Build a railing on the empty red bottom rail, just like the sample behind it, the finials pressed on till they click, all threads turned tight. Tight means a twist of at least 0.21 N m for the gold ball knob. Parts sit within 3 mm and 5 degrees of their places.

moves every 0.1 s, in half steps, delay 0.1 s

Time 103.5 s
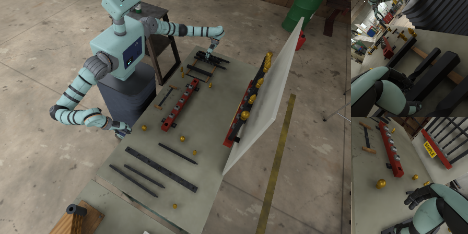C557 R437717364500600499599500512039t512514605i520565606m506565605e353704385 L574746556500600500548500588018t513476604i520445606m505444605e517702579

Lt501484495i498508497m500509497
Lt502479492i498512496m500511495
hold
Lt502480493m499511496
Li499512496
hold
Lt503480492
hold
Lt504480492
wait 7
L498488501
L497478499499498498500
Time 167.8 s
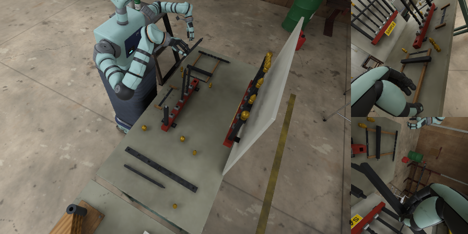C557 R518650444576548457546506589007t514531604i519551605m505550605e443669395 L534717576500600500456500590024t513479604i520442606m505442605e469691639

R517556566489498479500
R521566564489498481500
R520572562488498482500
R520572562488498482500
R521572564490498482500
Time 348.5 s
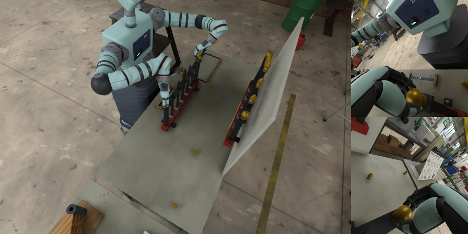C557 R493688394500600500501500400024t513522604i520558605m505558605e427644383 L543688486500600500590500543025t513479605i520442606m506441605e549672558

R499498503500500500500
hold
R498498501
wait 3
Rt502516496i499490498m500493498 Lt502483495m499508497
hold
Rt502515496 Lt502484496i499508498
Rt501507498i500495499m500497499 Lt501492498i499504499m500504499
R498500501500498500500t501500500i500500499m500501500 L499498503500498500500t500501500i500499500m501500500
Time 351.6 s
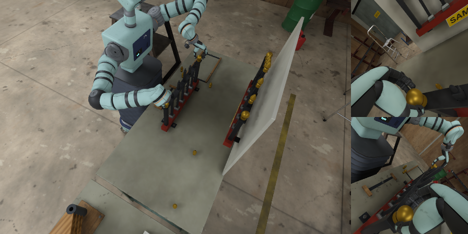C557 R493688394501600500532500595033t513517605i520562605m505562605e421669378 L543688486501600500401500489032t513483605i520438606m506439606e541633554

hold
hold
L497496506500500500500
hold
R499498503 L499498503
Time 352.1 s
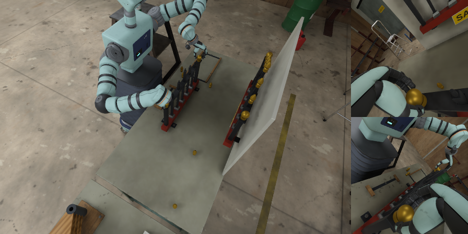C557 R493689393500600500530500595033t513517605i520562605m505562605e423672378 L543688486500600500401500487032t513483605i520438606m506439606e541633554

Rt500501500 Lt500499500i500502500m500501500
Rt500506500i500495500m500496500 Lt500495500i500506500m500506500
R499494503500502500500e505508502 L499498503500502500500i500506500
R497494504t500505500i500495500m501496500e505510502 L497498504500504500500t500498500i500506500m500503500
R497496504500504500500t499500500i501500500m501495500 L497498504500504500500t500496499i499503499m500503499
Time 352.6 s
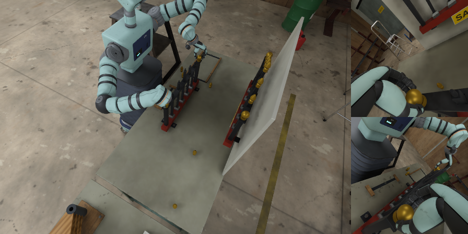C557 R494689393500600500531500595027t513520605i520559606m505559605e423673379 L544688485500600500401500488027t513482605i521442606m506442606e541633554

R497496504500522500500t500506498i500497499m500498499 L497498504500520500500t500489497i499505498m500505497
R498496501500546500500t501513497i499494499m499496499 L499496503500546500500t501483496i499507498m499508497e522554536
R496496502500568500500t502519495i499492498m499494498 L497496504500570500500t501482496i499508498
R497494504500586500500t503517495i499491498m500493497 L497498504498586501500m500509497
R498494505500596500500t503517495i499490497m500492497 L498498505498594501500t500484496i498509498m500509497
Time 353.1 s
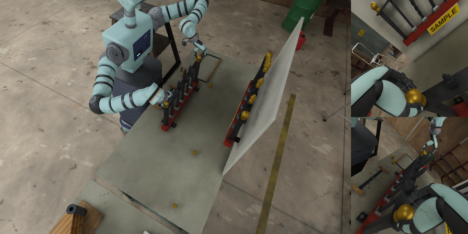C557 R493689393499600500567501575024t512522604i520559605m505559605e415674378 L543689485500600501404500529025t513480604i520443605m505442605e545643561

R497494504499598498500e438470507 L500496504500598500500
R499492503499598498500 L500498504500600500500
R499492503499600498500 L501498502498600501500
R499492503499600498500 L501498502498598501500e499564519
R499492503500598500500 L502498504498598501500
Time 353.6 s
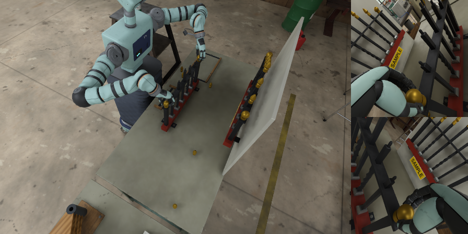C557 R493689393499600500599501490024t512522604i521558605m505558605e400663380 L543689485500600501467499594025t514480605i520443606m505442605e546663577

R499492503500598500500 L501498502498600501500
R499492503499600498500 L500498500499600503500
R499492503499600498500 L498498501501598502500
R499492503498598501500 L498496501500598500500e510512431
R501492502496592502500t504517495i498491498 L498496501501594502500
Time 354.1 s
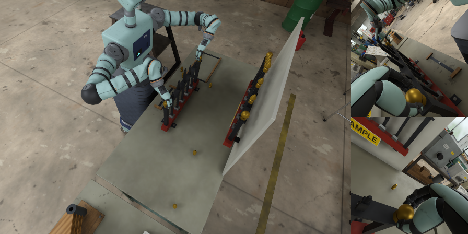C557 R493689393500600502550501414024t512522604i521558605m505558605e413657379 L544689486501600500556500583024t514480605i520443606m505442605e547674570

R501492502496582502500e568428520 L498496501501584502500
R498490501498556501500e541434521 L496496500500558500500t498484495
R496490502498524501500
hold
L496496502
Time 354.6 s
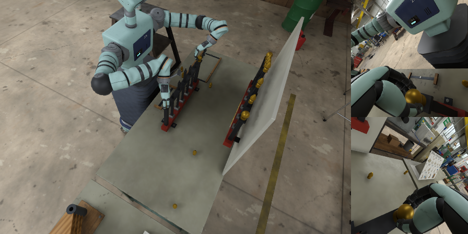C557 R494689393500600500501500400024t513522605i520559605m505558605e426644383 L544689485500600499590500543025t513480604i520444606m505442605e549672558

L496496502500502500500
hold
Re499488503
Rt503515496m500493498e498480505 Lt500485497i500507498m500507498
Rt501507498i499496499m500497499 L497496504500498500500t500493499i500503499m500503499
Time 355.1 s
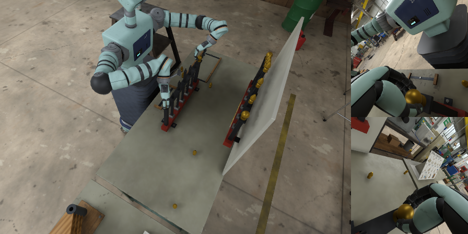C557 R494689393499600500502500400024t513522605i520559605m505558605e426643383 L544689485500600500590500543025t512480604i520444606m505443605e549672558

R496492502500498500500t500499500i500501500m500501500e500488504 L497496504500496500500t500501500i499500500m500499500
R496492502500480500500t500499500 L498496501500480500500i499499500
R497492504500456500500t500499500i500502500m500502500 L498496501500456500500t500501500i499498500m500499500
R497494504502432499500t500499500i500502500m500502500 L497498504500432500500t500501500i500498500m500498500
R496496502502412499500t500499500i500502500m500503500 L497498504499412498500t500502500i500498500m500497500
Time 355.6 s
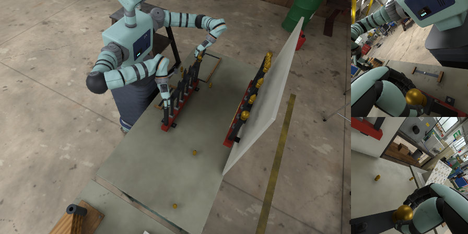C557 R494688393499600501532501405030t514519605i520561606m505561605e418644382 L544689485500600500572500569030t512483605i520441606m505440606e548674564

R496498502499402498500t500499500m500502500 L496496502500402500500i500498500e491502559
R496496502499400498500m500500499 L498496501500400500500t501500500
R498496501502398499500t499499500m500499500 L499498503500400500500i500498500
R500496500502398499500i500499500 L499498503497400499500
R499496498501400497500 L498496501497402499500
